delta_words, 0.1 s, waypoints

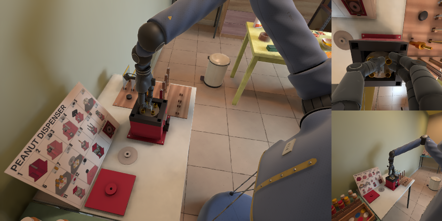R -66 628 621, 1 100 5, 22 -5 97, 6, tips 0 -14 176, 15 14 177, -15 14 178. Base. Camera 788, 4 74 67, 100 -5 0

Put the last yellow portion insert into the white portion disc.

R down 3 tipnear 1 close 6t500506498i500497499m500493497 B500500500
